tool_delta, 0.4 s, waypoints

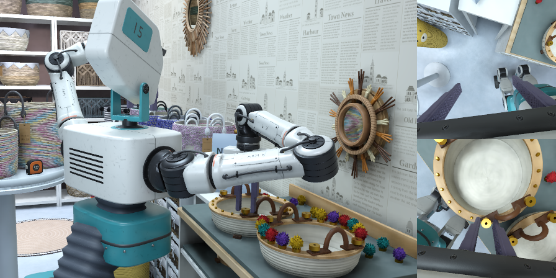R 112 365 1229, 0 100 0, 94 1 -35, 31. L -237 118 1625, 0 100 0, 70 0 -71, 128. Base. Camera 1274, 0 14 99, 100 -2 0

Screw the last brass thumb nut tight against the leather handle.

R500500500500500499469 L500500500 B500500500
